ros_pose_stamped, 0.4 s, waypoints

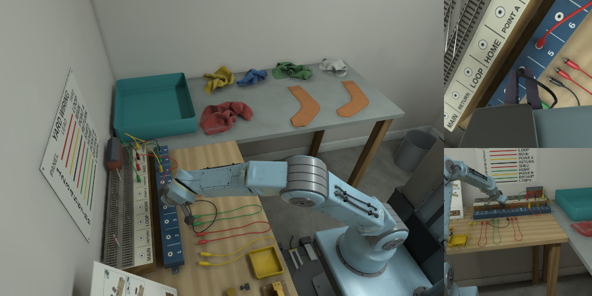R 701 -236 80, 42 -39 -82, -68 -73 0, 10. Base. Camera 624 348 865, -14 -71 -69, -98 20 0
pose: {position: {x: 0.7013, y: -0.2363, z: 0.0798}, orientation: {x: 0.887, y: -0.351, z: 0.279, w: 0.111}}
gripper: {position: 0.0103}
base: {forward: 0.0000, left: 0.0000, turn_left: 0.000}

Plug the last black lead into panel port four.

pose: {position: {x: 0.7012, y: -0.2363, z: 0.0744}, orientation: {x: 0.887, y: -0.352, z: 0.278, w: 0.111}}
gripper: {position: 0.0000}
base: {forward: 0.0001, left: -0.0006, turn_left: 0.000}
